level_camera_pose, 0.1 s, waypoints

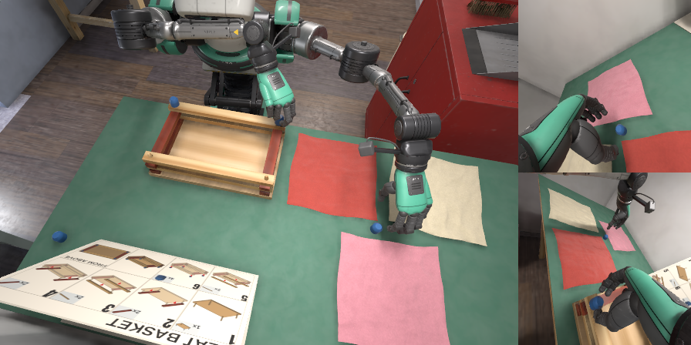R 64 589 508, -1 100 1, 53 2 -85, 33, tips 15 23 124, 24 70 126, 6 71 126, -10 40 66, -21 39 60. L 315 615 228, 0 100 0, -16 0 99, 60, tips 15 -9 124, 21 -84 126, 4 -84 125, -13 -85 122, -28 -87 109. Base. Camera 1511, 1 88 48, 100 -1 0
R516647377499600501553502415033t500500500i500500500m500500500r500500500l500500500 L579654307500600500484500599060t500500500i500500500m500500500r500500500l500500500 B500500500

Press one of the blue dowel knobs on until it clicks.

R516651377500600501552500415033i500499500m500499500l500501499 Li500501500 B500500499
